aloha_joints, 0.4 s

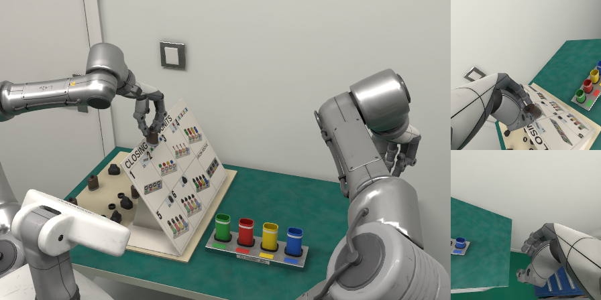R joints 149 70 -119 100 112 -67 49, 624 -248 411, 0 0 -100, 100 0 0, 39, tips 14 23 134, 25 78 135, 6 78 135, -11 43 72. L joints 127 95 -90 124 96 -83 61, 532 342 337, 0 0 -100, -99 -11 0, 16, tips 16 -35 134, 26 -67 135, 7 -67 135, -11 -46 60. Torso joints 552. Base. Camera -204 -595 959, 64 59 -50, 68 -73 0
[2.219, 1.659, -1.570, 2.168, 1.681, -1.445, 1.071, 0.15, 0.016, -0.035, 0.134, 0.026, -0.067, 0.135, 0.007, -0.067, 0.135, -0.011, -0.046, 0.060, 2.608, 1.216, -2.081, 1.737, 1.949, -1.174, 0.863, 0.37, 0.014, 0.023, 0.134, 0.025, 0.078, 0.135, 0.006, 0.078, 0.135, -0.011, 0.043, 0.072, 0.552, 0.000, 0.000, 0.000]

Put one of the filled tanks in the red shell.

[2.150, 1.441, -1.674, 2.208, 1.492, -1.445, 1.520, 0.01, 0.017, -0.049, 0.130, 0.025, -0.059, 0.133, 0.007, -0.062, 0.133, -0.011, -0.046, 0.060, 2.609, 1.216, -2.080, 1.735, 1.951, -1.175, 0.862, 0.37, 0.014, 0.023, 0.134, 0.025, 0.078, 0.135, 0.006, 0.078, 0.135, -0.011, 0.043, 0.072, 0.552, 0.000, 0.000, 0.000]
